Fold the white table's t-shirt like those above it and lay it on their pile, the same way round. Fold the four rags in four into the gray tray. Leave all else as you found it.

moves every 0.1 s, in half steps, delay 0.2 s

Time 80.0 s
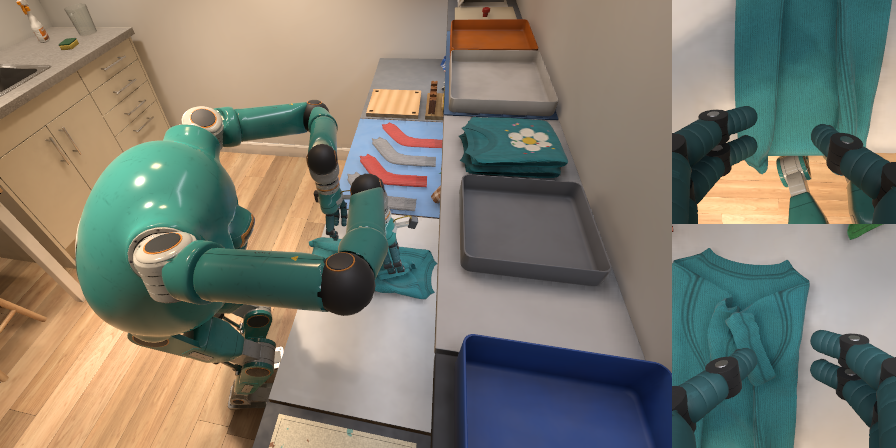C545 R521689402529595493492495400037t500472645i512526647m488526647e488616334 L484688432508600498476501403037t500528645i512474647m488473646e471643506

B478533460
B477535457
B476537455
B477536456
B478534458
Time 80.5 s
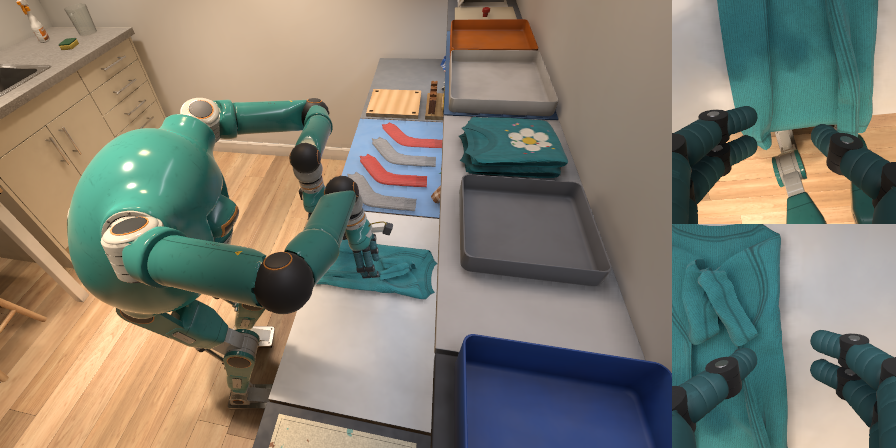C545 R507688399528595489479495402037t500472645i512526647m488526647e468616335 L474688433508600497463501407037t500528645i512474647m488473646e471643508

B479532461
L502500498 B481528466
B484523472
B488517478
B493511486
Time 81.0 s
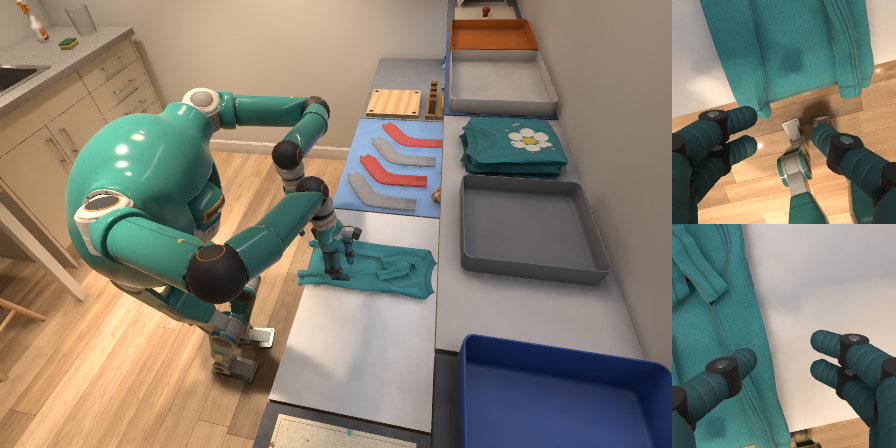C545 R489688398526595484464495407037t500472645i512526647m488526647e438616342 L463688437508600496449500414037t500528645i512474647m488473646e472643512

B497505493
hold
hold
hold
hold
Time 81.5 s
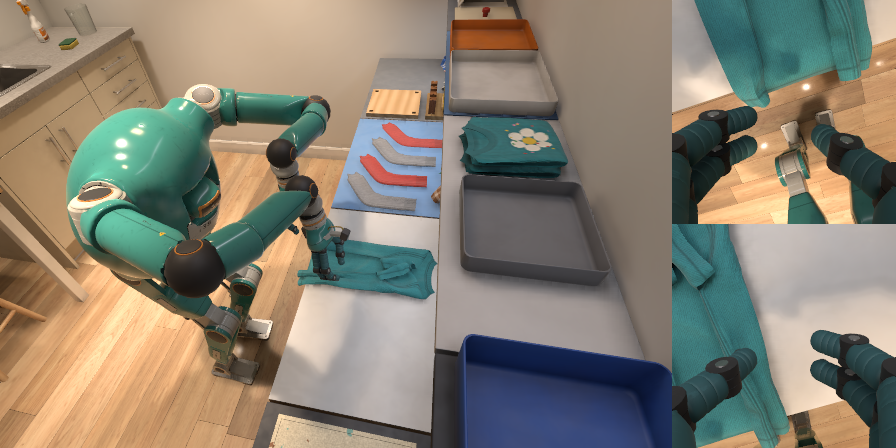C545 R485688397526595483460495408037t500472645i512526647m488526647e434616343 L460688438508600496445500416037t500528645i512474647m488473646e472643512

R498500502502502500500t500498500i500502500m500502500 L500500502498496502500t500503500i500497500m500497500
R496500502506504498500t500492500i500508500m500508500 L502500504496492502500t500508500i500492500m500492500
R494500504510508499500 L504500506492488504500t500507500
R492500506512510499500 L504500508490484505500
R490500505514512499500 L503502512490480505500
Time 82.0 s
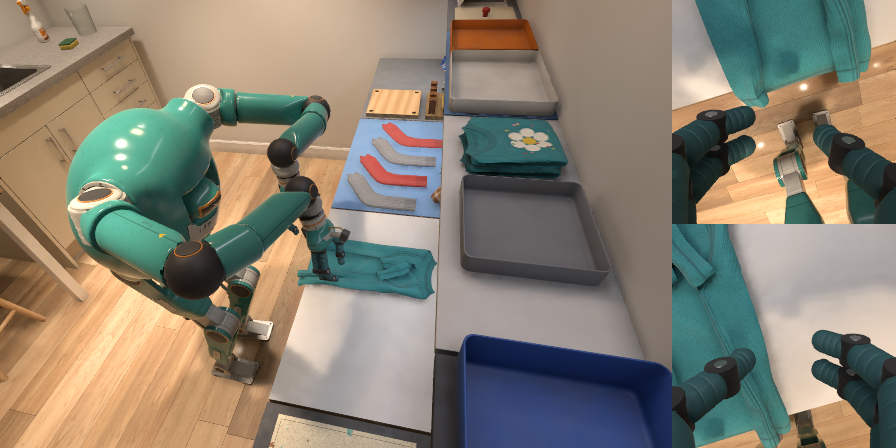C545 R485688397526595485459497409041t500470646i512529647m488529647e434616342 L461688438507600494448499415043t500531645i512471647m488471646e472643513

R488502503516514499500 L503502512488476505500
R488504505516514497500 L503502512486476507500
R488502505516514497500 L503504512486476507500
R488502505518514497500 L505506512486476507500
R488504505518516499500 L505504510488476507500
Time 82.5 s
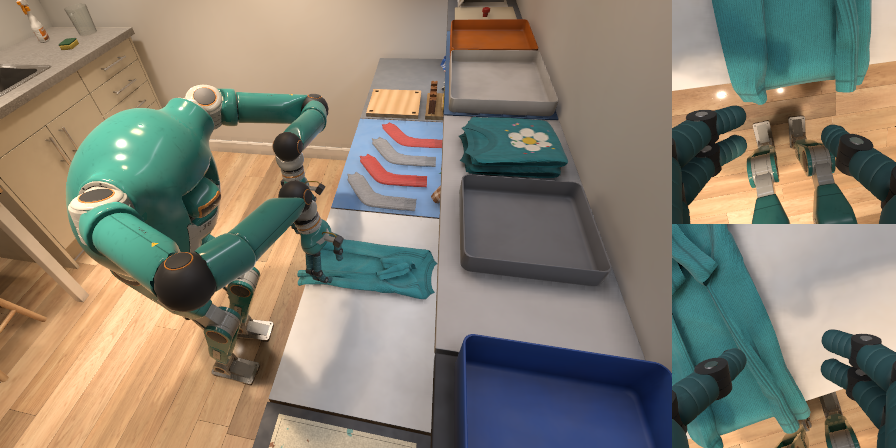C545 R482689399526596495449509415052t500465645i512534647m488534647e431618338 L461689440504599484465487407052t500535645i512466647m488466646e470646522

R488504505516514499500 L503504510488478507500
R486504503516514499500 L503506510486476505500
R486504505518514497500 L503506512486476505500
R488506505518514497500 L503506512488476507500
R486508503516514499500 L501506510488478507500
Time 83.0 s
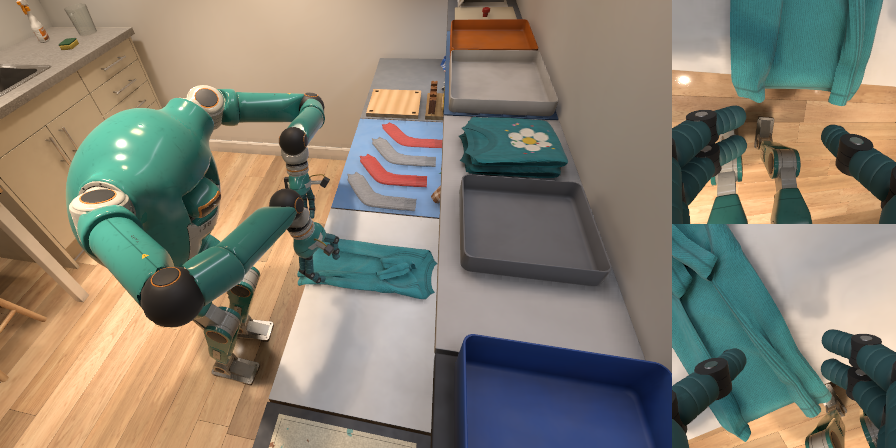C545 R478690401528596506438523425052t500465645i512534647m488534647e426620332 L462690443502596472488473404052t500535645i512466647m488466646e466650532

R486506503516516499500 L502506508486478507500
R486506505516514497500 L503508510486476507500
R488506505516514497500 L503508510486476507500
R488508503518514497500 L501508510488476505500
R486508503518514499500 L501508510488476505500
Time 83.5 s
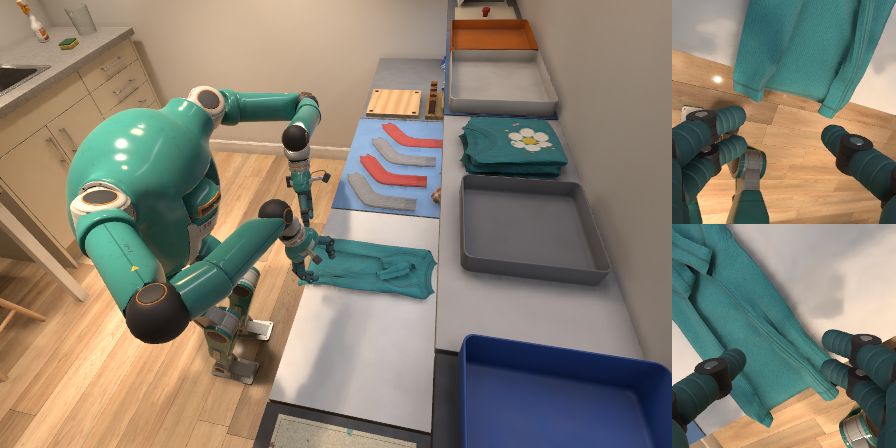C545 R474691403532593518428536440052t500464645i512534647m488534647e420624326 L463692446504592460514460409052t500535645i512466647m488466646e459654543

R486508503516514499500 L500510508486476507500
R486508505516514497500 L502510508486476507500
R486510503516514497500e477506483 L502510508486478507500
R484510503518514497500 L502510508486476507500
R484508503518514499500 L502510508488476505500
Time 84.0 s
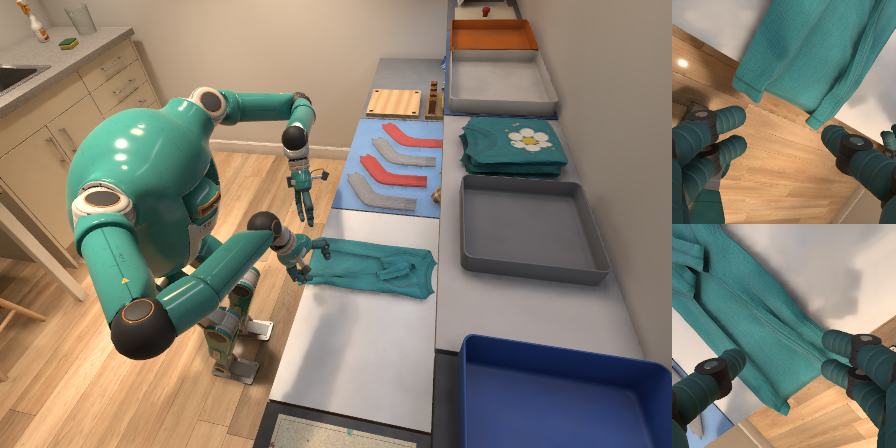C545 R471693404536589527423545455052t500464645i512534647m488534647e415627322 L464694448508587451534451419052t500535645i512466647m488466646e453657550

R486510503518514499500 L500510508488476505500
R486510503516514497500 L500510506486476507500
R486510503516516497500 L502512506486476507500
R486508503516514497500 L502510506488478507500
R486510501516514497500 L500510506488476507500
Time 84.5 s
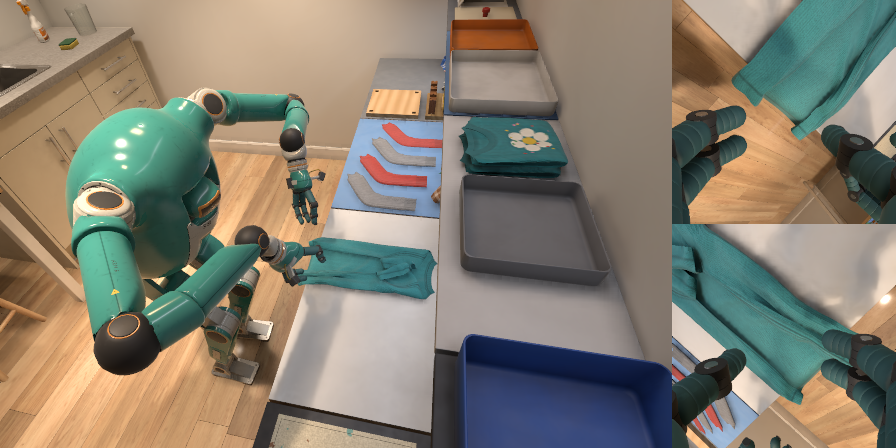C545 R467696405542583536419552474052t500464645i512534647m488534647e409630318 L464696450515581443553445436052t500535645i512466647m488466646e446662556

R484512501518514499500 L500510506486476505500
R484512503518514499500 L500512506486476505500e471520516
R484510503516514497500 L500512504486476507500e471520512
R486510503516514497500 L500512504488476507500
R486510503516514497500 L500510504488476505500
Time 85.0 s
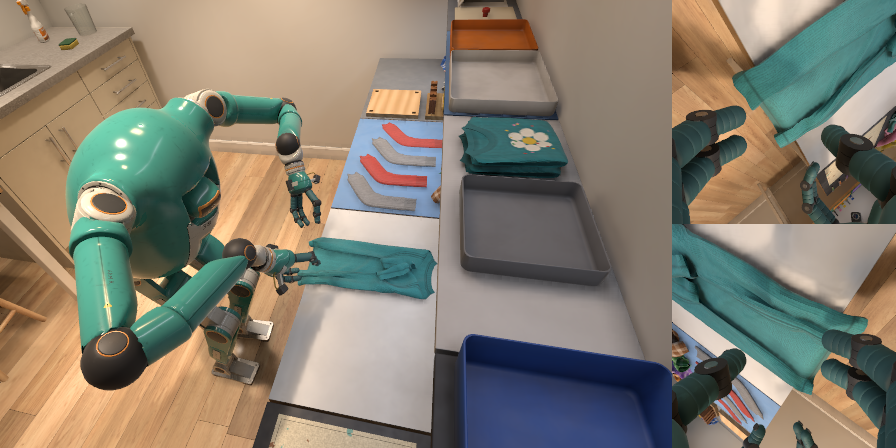C545 R463698406549576542417556494052t500464645i512534647m488534647e402636315 L464699451524574437569441457052t500535645i512466647m488466646e438667561

R484514503516514497500 L500512504486478505500
R484512503514510493500 L500512504486484501500
R484514503511506489500 L498514504488488495500
R482514503505500482500e456550495 L496512504489496485500
R482514505501496478500e438576500 L494512504491502479500
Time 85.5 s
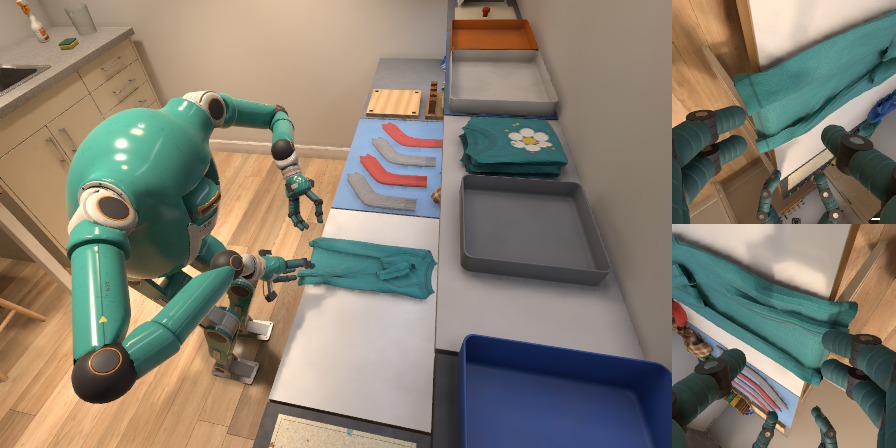C545 R459701407557568547420559513052t500464645i512534647m488534647e395644313 L465702452533567434578441479052t500535645i512466647m488466646e428675563

R482514505499494478500e417602511 L492514504491504479500
R482514503497496478500e400612524 L490512503491504479500e443524509
R482518499497496478500e392608536 L490514505493504480500e436528504
R480520499499496476500e383598549 L488516505491506477500e428528502
R478524499499494474500e383586557 L488518505491506475500e422528502
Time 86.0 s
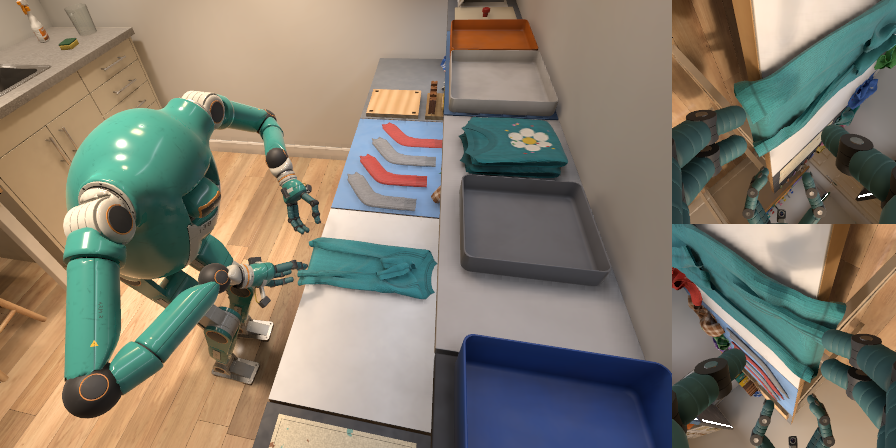C545 R455704408567555549432572512052t500464645i512534647m488534647e376666315 L463705453543555428567428485052t500535645i512466647m488466646e415680566

R478524501497494474500e392564558 L486520505489506475500e422524498
R480524501498494472500e411544551 L486520505490506473500e428518496
R484524501500494472500e430526540 L488520505490506473500e438514496
R488526499500494472500e446518531 L490522505492506473500e450512495
R492522500498494472500e465512524 L494520504491504475500e464508494
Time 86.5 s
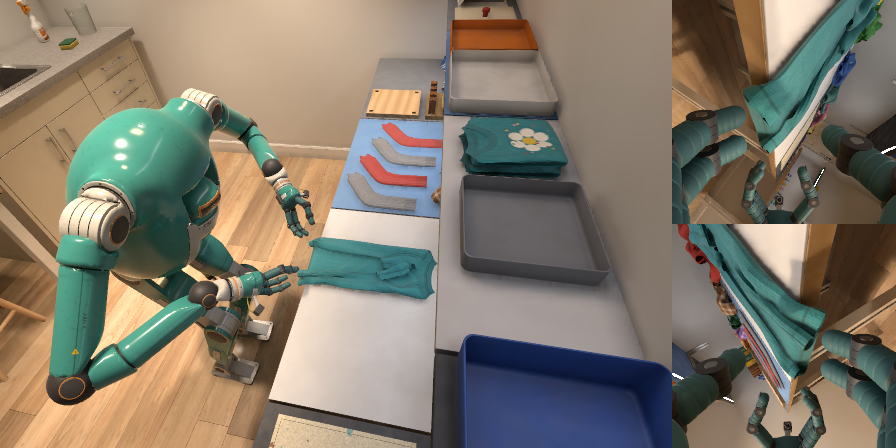C545 R450709408576538552451587508052t500464645i512534647m488534647e348685328 L460709454549538421548413489052t500535645i512466647m488466646e396687566

R494524502497494474500e477510521 L496522500489504475500e474508493
R498524504497496474500 L496522498492502473500
R500524504496500474500 L498522496494500474500
R500522506495500476500 L498522494495500476500
R500518508495500478500 L498520494495500478500
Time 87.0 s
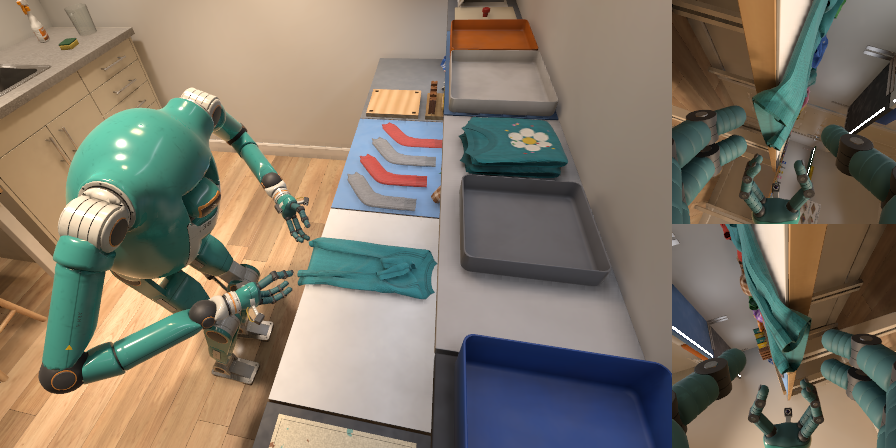C545 R448715408581519556475597505052t500464645i512534647m488534647e339689335 L458715455553518417525403495052t500535645i512466647m488466646e386689564

R502514506497500482500 L498514494497500484500e505508490
R500510504499500490500 L498510496499500488500e508504496
R502504502498500496500 Le506502498
R500502500498500498500 L500502500
hold
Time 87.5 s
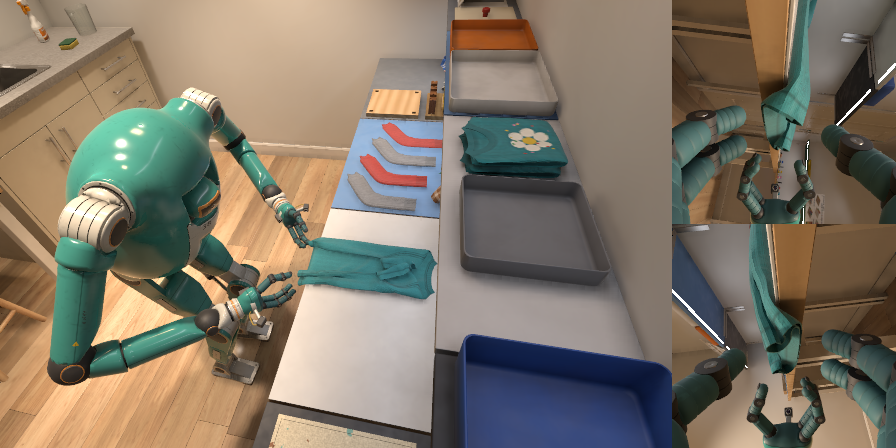C545 R448719409584505555492600502052t500464645i512534647m488534647e338693341 L457719453555505417507400498052t500535645i512466647m488466646e385693560

hold
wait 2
R504500500 L502500498
R506500502 L504500496
R508500504500502500500 L506500492500498500500
R510500507500504500500e504508508 L509500490500496500500
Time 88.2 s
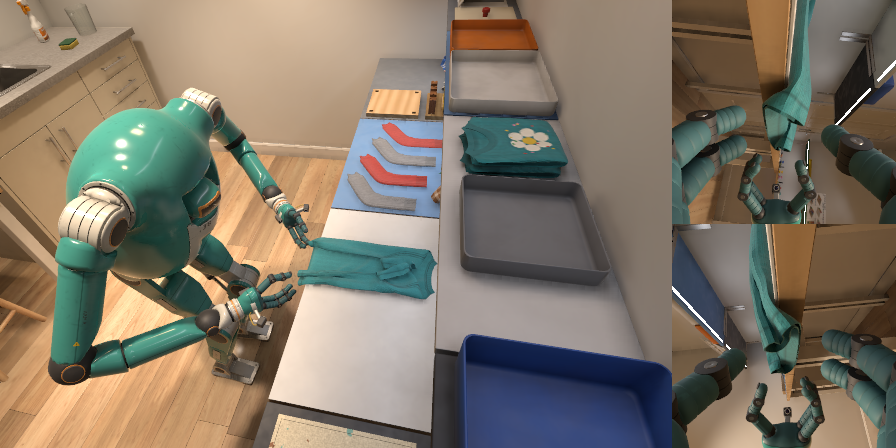C545 R448719409584505555493600501052t500464645i512534647m488534647e338694341 L458719453555505417507400498052t500535645i512466647m488466646e385693560

R514500507500504500500 L509500490500496500500
R514500507500504500500 L511500489500496500500
R514500507500504500500 L511500487500496500500
R514500507500504500500 L511500487500494500500
R516498507500506500500 L511500489
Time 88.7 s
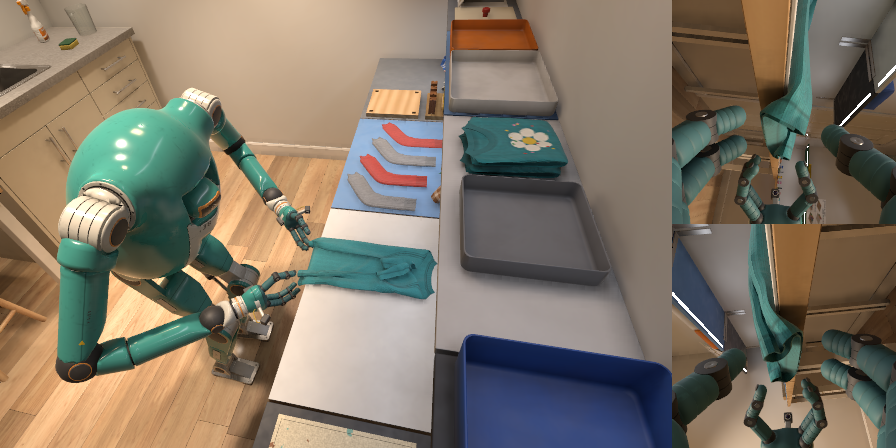C545 R451719411585505552493600501052t500464645i512534647m488534647e339696344 L460719451557505418507400499052t500535645i512466647m488466646e384696557

R516500507 L511500489500496500500
R514500509500504500500 L511500489500496500500
R512500507500504500500 L509500490500496500500
R508502504 L506500492
R506500502 L504500494500498500500e502504494
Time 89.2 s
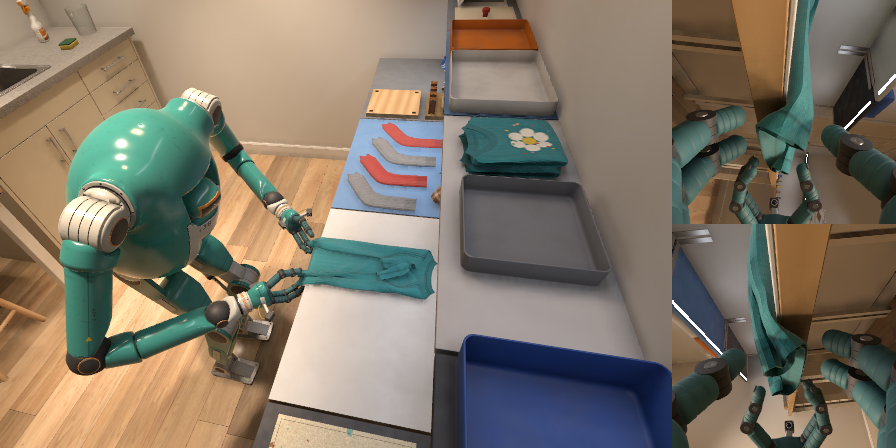C545 R456719413587505549494600502052t500464645i512534647m488534647e340700349 L463719447560505420507400499052t500535645i512466647m488466646e382700551

hold
hold
hold
Rt500504500i500496500m500495500 Lt500496500i500504500m500504500
R498498502t500505500i500495500 L498498502t500495500i500505500m500505500
R496496502t500505500i500495500m500495500 L496496502i500505500
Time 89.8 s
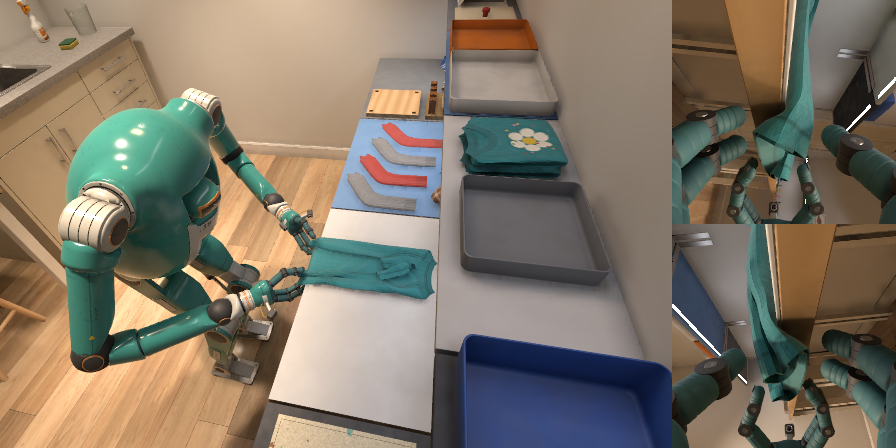C545 R457719413588505548493600502052t500464645i512534647m488534647e340701351 L464719446562505421507400499052t500535645i512466647m488466646e382701549

Rt500505500i500495500m500494500 L496496500t500495500i500505500m500505500
R498496500t500505500i500495500m500494500 L498496500t500495500i500505500m500505500
R498496500t500505500i500495500m500494500 L498496500t500495500i500505500m500505500
Rt500505500i500495500m500494500 Lt500495500i500505500m500505500
R500498500t500505500i500495500m500494500 L500498500t500495500i500505500m500505500
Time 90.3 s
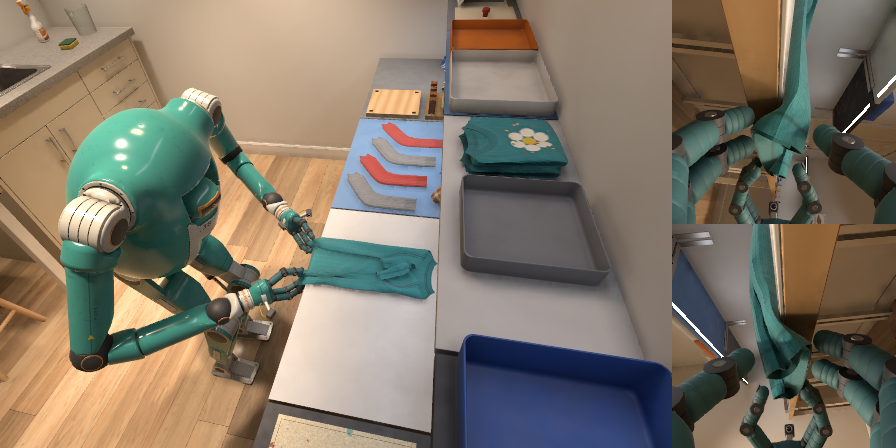C545 R456718414588505548493600502038t500471646i512527647m488526647e340701351 L463718446562505421507400499039t500528645i512472647m488472646e381701550

Rt500505500i500495500m500494500 Lt500495500i500505500m500505500
Rt500505500i500495500m500494500 Lt500495500i500505500m500505500
Rt500505500i500495500m500494500 Lt500495500i500505500m500505500
Rt500505500i500495500m500494500 Lt500495500i500505500m500505500
Rt500505500i500495500m500494500 Lt500495500i500505500m500505500
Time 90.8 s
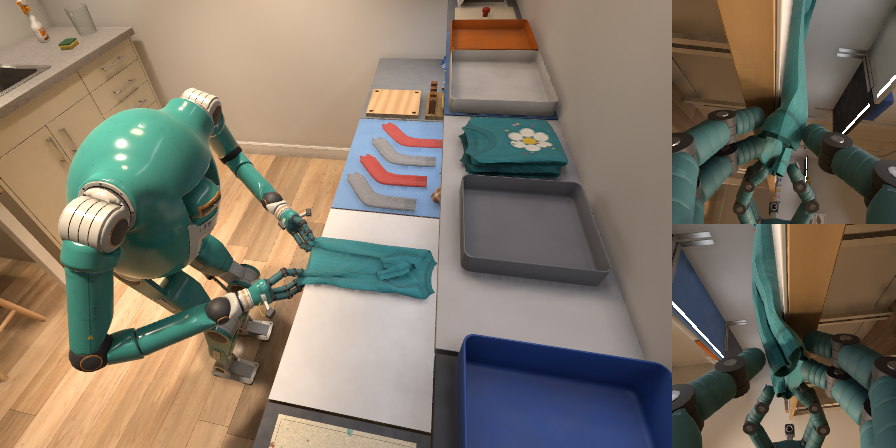C545 R456718414588505548493600502023t500479645i512520647m488518647e339701351 L463718446562505421507400499024t500521645i512480647m488479646e381701550

Rt500505500i500495500m500494500 Lt500495500i500505500m500505500
Rt500505500i500495500m500494500 Lt500495500i500505500m500505500
Rt500505500i500494500m500494500 Lt500495500i500505500m500505500
Rt500505500i500494500m500494500 Lt500495500i500505500m500505500
Rt500505500i500494500m500494500 Lt500495500i500505500m500505500
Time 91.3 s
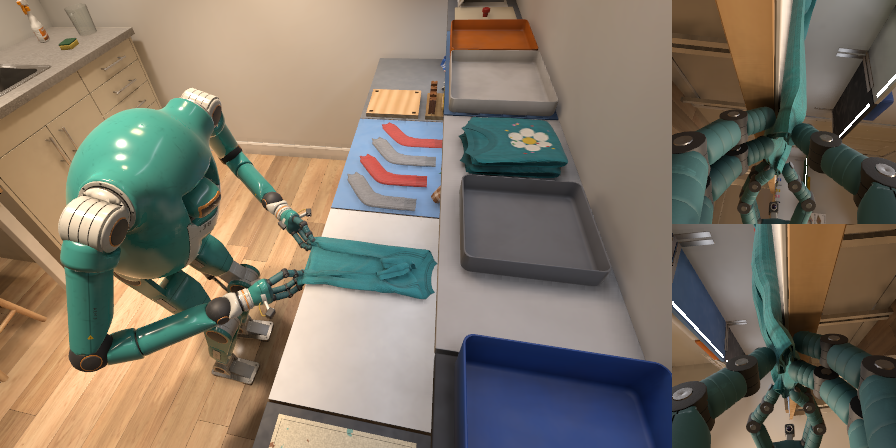C545 R456718414588505548493600502007t500487646i512513647m488509647e339701351 L463718446562505421507400499010t500513645i512487647m488486647e381701550

Rt500506499i500494499m500493499 Lt500495500i500505500m500505500
Rt500505499i500493499 Lt500495500i500506500m500505500
Rt500502499i500492499 Lt500494499i500507499m500506499
Rm500496498 Lt500498499i500508499m500507499
Rt500509496i500493496m500491496 Li500506499m500506500
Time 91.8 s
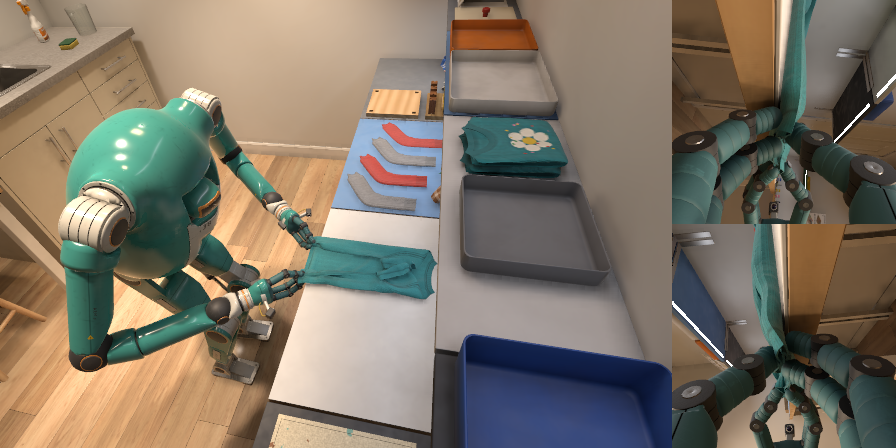C545 R456718414588505548493600502001t500489647i512508648m488505648e339701351 L463718446562505421507400499000t500509647i512491648m488492647e381701550

Rt500522490i500485492m500483492 Lt500491496i500508496m500504498
Rt500531482i500478487m500475486 Lt500489496i500508496m500504498
Rt500531480i500476486m500475485 Lt500488495i500509496m500504497
Lt500488495i500510496m500505497
Rt500529481 Lt500488495m500506497
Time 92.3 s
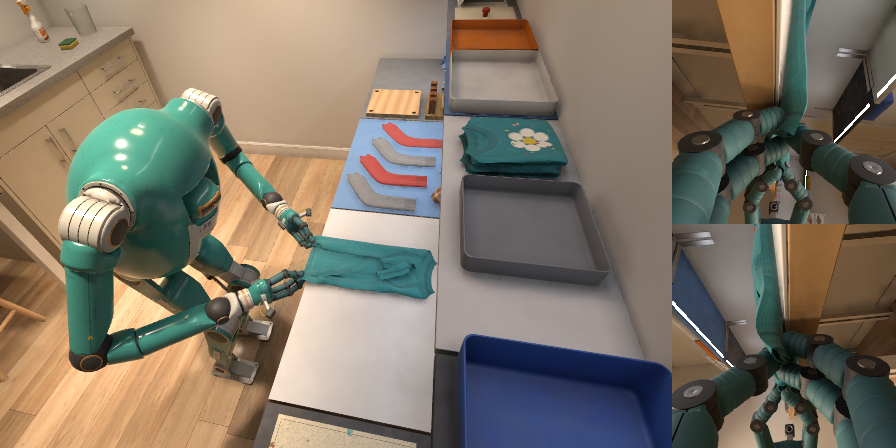C545 R456718414588505548493600502000t500492646i512506647m488501647e339701351 L463718446562505421507400499000t500508647i512493648m488497647e381701550

Lt500487494i500511495
Lt500486494i500512495m500507497
R500498500500500502500 L500498500502500502500t500486493i500513494m500507496
R500492500500500506500 L500492500502500506500t500485493m500508496
R498484500501500510500 L498484502501502510500t500484493i500514494m500509496
R498480500503498516500e489502509 L498480500503504516500t500484492i500515493m500509496e484502493
R498476500505496520500e489506517 L498476500505504520500t500483492
